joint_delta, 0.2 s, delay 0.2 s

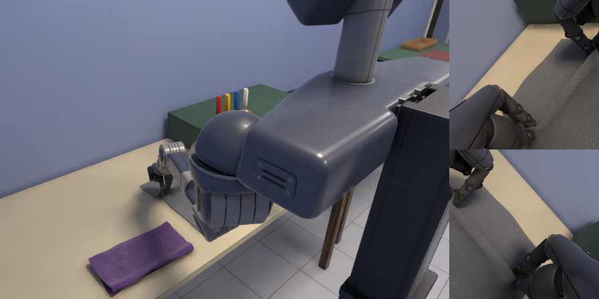R joints 29 38 -35 60 33 -55 -21, 637 -249 813, 3 0 -100, 95 30 3, 0, tips 16 37 125, 25 50 126, 6 53 126, -10 41 57, -21 40 52. L joints -36 47 23 43 -20 -48 3, 639 -67 813, 4 1 -100, -95 32 -3, 0, tips 15 -35 125, 25 -49 125, 7 -50 126, -10 -41 57, -21 -41 52. Torso joints 613. Base. Camera -196 531 1538, 60 -64 -49, -71 -70 4

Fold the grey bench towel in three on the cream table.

R603347498787441434480500t506547472i491477488m498477485r499503498l500500500 L396344487816497414540500t506456473i491523488m496522485r500498499l500499499 B500500500
